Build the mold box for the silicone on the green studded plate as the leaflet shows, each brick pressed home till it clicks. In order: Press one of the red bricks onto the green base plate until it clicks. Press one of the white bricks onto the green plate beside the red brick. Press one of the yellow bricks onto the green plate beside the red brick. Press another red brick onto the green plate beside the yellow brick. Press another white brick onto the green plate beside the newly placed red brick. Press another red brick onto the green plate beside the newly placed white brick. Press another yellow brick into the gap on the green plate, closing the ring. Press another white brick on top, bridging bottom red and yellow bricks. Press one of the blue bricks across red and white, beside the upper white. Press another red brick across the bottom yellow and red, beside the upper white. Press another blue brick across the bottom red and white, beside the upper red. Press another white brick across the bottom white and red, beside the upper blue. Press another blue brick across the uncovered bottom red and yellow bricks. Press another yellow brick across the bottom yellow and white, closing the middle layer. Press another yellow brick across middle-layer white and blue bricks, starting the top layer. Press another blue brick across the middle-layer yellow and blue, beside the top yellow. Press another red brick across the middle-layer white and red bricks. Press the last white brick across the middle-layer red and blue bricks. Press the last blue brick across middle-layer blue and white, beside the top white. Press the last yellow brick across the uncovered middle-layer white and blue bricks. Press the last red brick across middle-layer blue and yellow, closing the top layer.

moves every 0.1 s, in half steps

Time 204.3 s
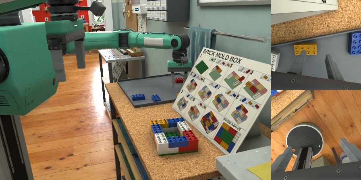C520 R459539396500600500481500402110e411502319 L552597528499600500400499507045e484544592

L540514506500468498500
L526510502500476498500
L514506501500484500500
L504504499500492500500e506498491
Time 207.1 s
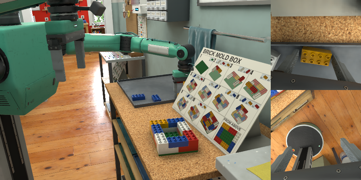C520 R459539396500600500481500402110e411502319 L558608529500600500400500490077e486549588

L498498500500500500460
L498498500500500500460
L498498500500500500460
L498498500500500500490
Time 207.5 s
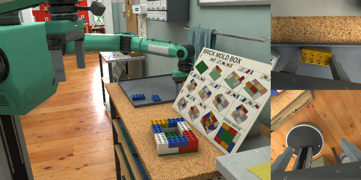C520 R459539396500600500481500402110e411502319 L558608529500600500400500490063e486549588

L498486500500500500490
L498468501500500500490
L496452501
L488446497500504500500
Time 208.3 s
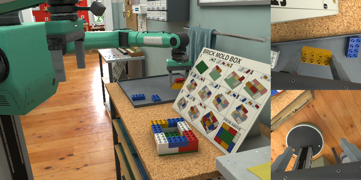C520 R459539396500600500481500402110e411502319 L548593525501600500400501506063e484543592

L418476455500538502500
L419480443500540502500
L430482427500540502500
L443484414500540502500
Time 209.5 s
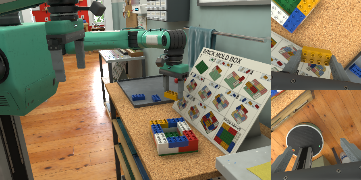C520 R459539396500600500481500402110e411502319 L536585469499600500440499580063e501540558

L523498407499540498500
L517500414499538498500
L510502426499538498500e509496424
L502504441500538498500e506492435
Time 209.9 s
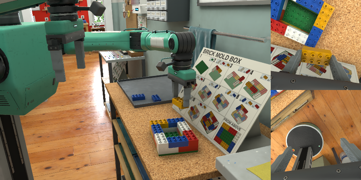C520 R459539396500600500481500402110e411502319 L539586452500600500465500594063e505539539

L499506454500536500500
L496508466498532500500
L497506481498526500500
L496510491498518500500
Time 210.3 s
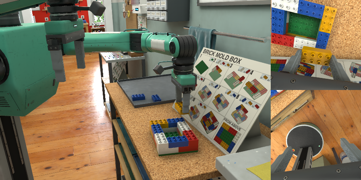C520 R459539396500600500481500402110e411503319 L539587445500600500485500599063e505539532

L497510497
L498510500500502500500
L498508501
L498506501
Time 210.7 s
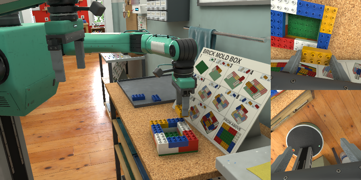C520 R459539396500600500481500402110e411503319 L539590444500600500489500599063e505541531

L499504504
L500502502
hold
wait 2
L497498503
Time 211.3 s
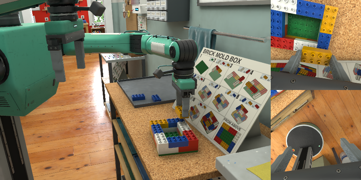C520 R459539396500600500481500402110e411503319 L539591444500600500488500599063e505541531

L497500503
L499508504499500498500
L499518504499500496500
L499524504
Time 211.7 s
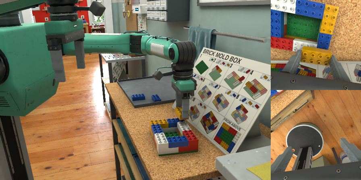C520 R459539396500600500481500402110e411503319 L539593444501600500488501599063e505542532

L499522504500500498500
L500516502
L498514501
L498518501
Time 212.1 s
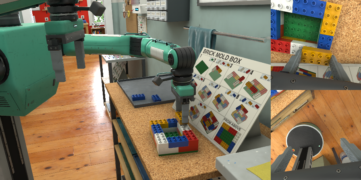C520 R459539396500600500481500402110e411503319 L539597444502600500488500599063e505545532

L497522503
L499530504
L499538504
L499536504
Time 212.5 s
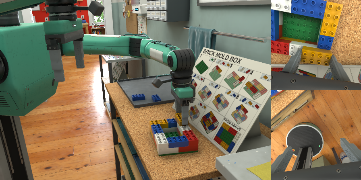C520 R459539396500600500481500402110e411503319 L539598444502600500488501599063e505546532

L499532504
L499520504
L499506504e500496500
L497504503
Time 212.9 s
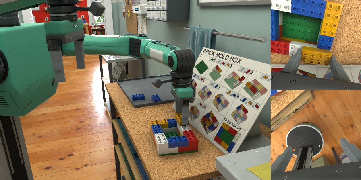C520 R459539396500600500481500402110e411503319 L539598444502600500488501599063e505545532

hold
L497502503
hold
L498498501500500500500
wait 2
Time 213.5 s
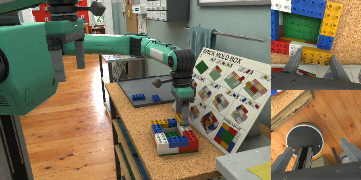C520 R459539396500600500481500402110e411502319 L539598444502600500488501599063e505545532

hold
L497498503500500500514
hold
L500498502
L500498502
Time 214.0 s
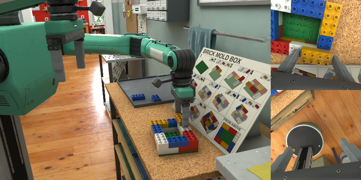C520 R459539396500600500481500402110e411502319 L539598444502600500488501599077e505545532

hold
L497486503
L497470503
L498456508
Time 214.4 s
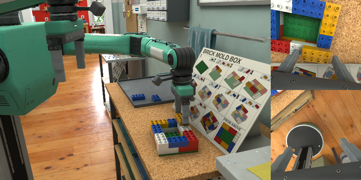C520 R459539396500600500481500402110e411502319 L539596445502600500488501599077e505543532

L500450515
L501456531
L498466551
L496478573
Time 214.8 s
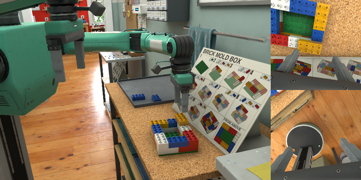C520 R459539396500600500481500402110e411502319 L539587451502600500488501599077e505540538

L492484589500498502500e490494580
L487492600e486494589
L482496605
L475500607501498502500
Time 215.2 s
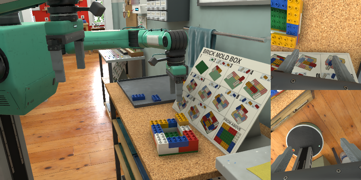C520 R459539396500600500481500402110e411502319 L536586470502600499488501599077e502539557

L471496606
L466498605
L460498603500498500500
L453502599
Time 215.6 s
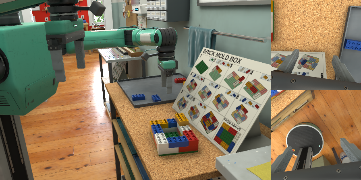C520 R459539396500600500481500402110e411502319 L530585492502600500486501599077e493540578

L447508598501498502500e444502591
L442514593e442500584
L439520588500498502500e437502579
L437526581500498502500
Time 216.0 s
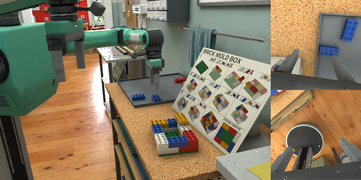C520 R459539396500600500481500402110e411503319 L518588512501600500485500599077e480541597

L436530575
L441534562
L448532551501498502500
L457530539
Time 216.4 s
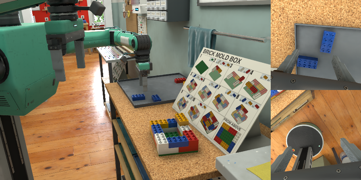C520 R459539396500600500481500402110e411503319 L506595525501600500484500599077e467542610

L466526531500498502500
L476520521
L484512513
hold
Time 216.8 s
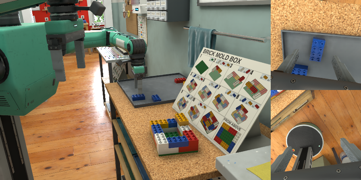C520 R459539396500600500481500402110e411503319 L501600530500600500483500599077e461543614

L496500501
L498500500
hold
L498498500500500500468
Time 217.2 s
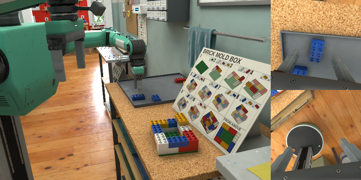C520 R459539396500600500481500402110e411503319 L501600530500600500483500599077e461543614

L500500502
L500502502
L500504502
L498504500
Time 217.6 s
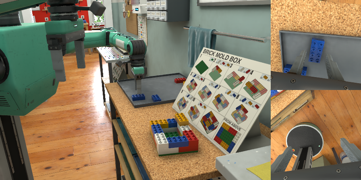C520 R459539396500600500481500402110e411503319 L501601531500600500483500599045e460544614

L498508500
L498516500
L498524500
L498528500
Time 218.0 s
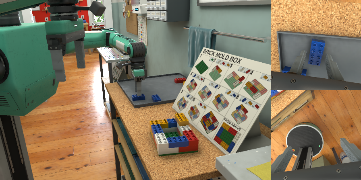C520 R459539396500600500481500402110e411503319 L501604531500600500483500599045e460545614

L498524501
L498518501
L498510500
hold
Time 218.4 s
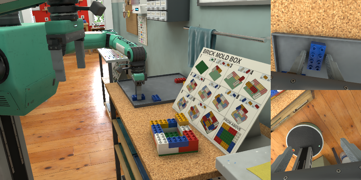C520 R459539396500600500481500402110e411503319 L501609531500600500483500599045e460546614

hold
hold
L498498500500500500460
L498498500500500500460
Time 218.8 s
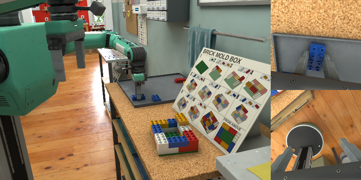C520 R459539396500600500481500402110e411503319 L501609530500600500483500599031e460546614

L500498500500500500468
hold
L498490501
L498472501
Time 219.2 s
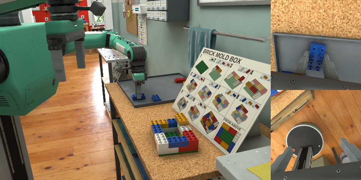C520 R459539396500600500481500402110e411503319 L501608531500600500483500599031e460546614

L499456498
L502446490e512482493
L505446479e525482483
L510454459500502500500e543490467
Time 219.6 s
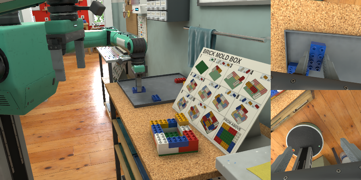C520 R459539396500600500481500402110e411502319 L502598529500600500483500599031e462543613

L515462438e562494451
L522466419
L528468406500502498500
L528472398
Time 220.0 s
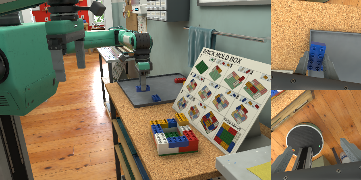C520 R459539396500600500481500402110e411502319 L507590510500600500485500599031e477542601

L529474392
L530478390500502500500
L531480390
L531484390e557488395
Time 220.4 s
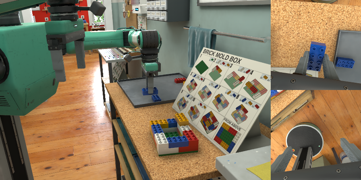C520 R459539396500600500481500402110e411502319 L514586487499600500486500599031e492541580

L531490390499502498500
L530494390
L529500394499502498500
L528500404
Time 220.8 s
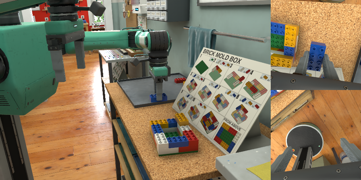C520 R459539396500600500481500402110e411502319 L521585464500600500487500599031e502540557

L525502418500502500500
L518504435500502500500
L515508448499502498500
L511510464
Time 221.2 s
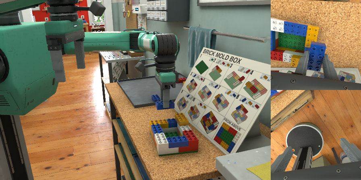C520 R459539396500600500481500402110e411502319 L524586451500600500488500599031e504540541

L506508477e502500474
L503508486e502496484
L502508492500502500500e500500492
L500508500e500510494
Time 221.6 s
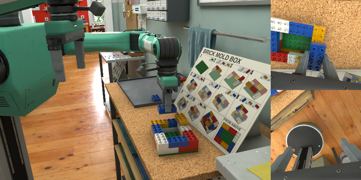C520 R459539396500600500481500402110e411503319 L526589447500600500489500599031e505540537

L500508502e499510498
L497510503e500506502
L498506501e500504502
hold
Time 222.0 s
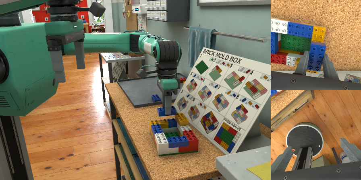C520 R459539396500600500481500402110e411503319 L526591447500600500489500599031e505542537

L500498502
hold
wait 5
L499498504
hold
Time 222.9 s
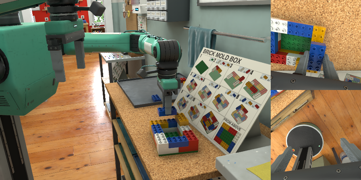C520 R459539396500600500481500402110e411502319 L526591447500600500489500599031e505542537

hold
hold
L498508501498498501500
L498520501
L500524502
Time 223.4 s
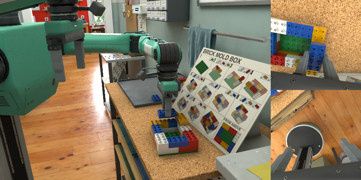C520 R459539396500600500481500402110e411502319 L526593447499600499488501599031e505543538

L501522502
L500518502
L500516502
L498516501498500500500
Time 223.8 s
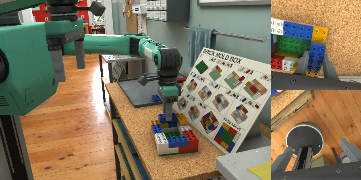C520 R459539396500600500481500402110e411502319 L526597447499600499488500599031e504546538

L498520501
L498530501
L498538501
L498536501
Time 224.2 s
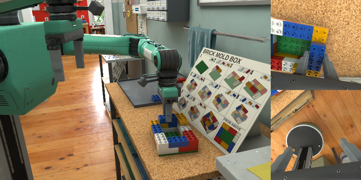C520 R459539396500600500481500402110e411502319 L526598447500600499488501599031e504547538

L498534501
L498520501
L498508501
L498504501
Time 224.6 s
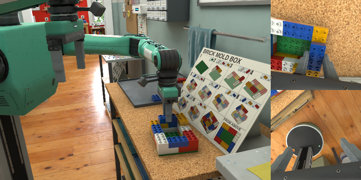C520 R459539396500600500481500402110e411502319 L526598447500600499488501599031e504547538

hold
hold
hold
L498498501500500500500
hold
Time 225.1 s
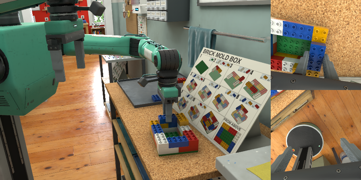C520 R459539396500600500481500402110e411502319 L526598447500600499488501599031e504547538

hold
hold
L500498502500500500514
hold
hold
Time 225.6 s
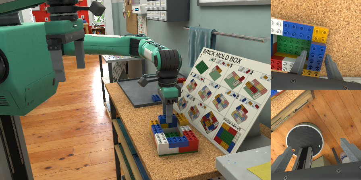C520 R459539396500600500481500402110e411502319 L526598447500600499488501599043e504547538

hold
hold
L497486503
L497470503
L499456504500498502500
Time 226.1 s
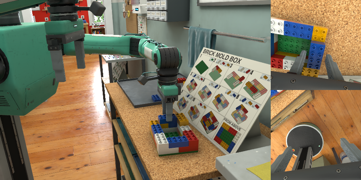C520 R459539396500600500481500402110e411502319 L526596447500600499488501599045e504545538

L500452508500496502500
L502458515500490502500
L504466524500480502500
L508476533499470504500
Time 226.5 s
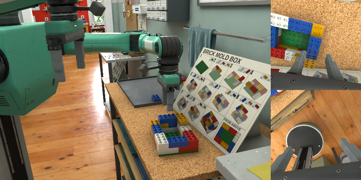C520 R459539396500600500481500402110e411502319 L527587450498600498480501598045e504542540

L508486541499464504500
L509494546499462504500
L508496549499462504500
L508498551499462504500e494498542
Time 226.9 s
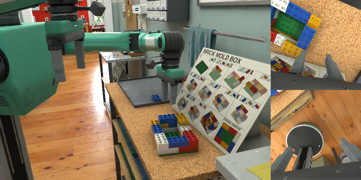C520 R459539396500600500481500402110e411502319 L529585458496600497455501589045e503542549

Re504502501 L506498551499462504500
L506498551497462503500
L506496551497462503500
L504502550497462505500
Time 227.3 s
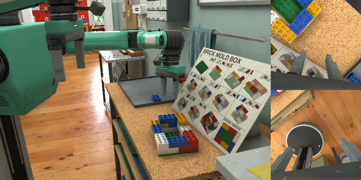C520 R459539396500600500481500402110e411502319 L530585469495600494432501573045e501541559

L504498549497462503500
L504498550497462503500
L504498550495464503500
L504498550495462503500
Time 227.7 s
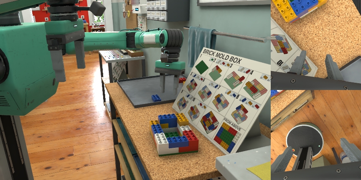C520 R459539396500600500481500402110e411502319 L532585479495599489414501552045e497543570

L504500550498462501500
L504498550498462501500
L504498550496462501500
L504498550496462501500
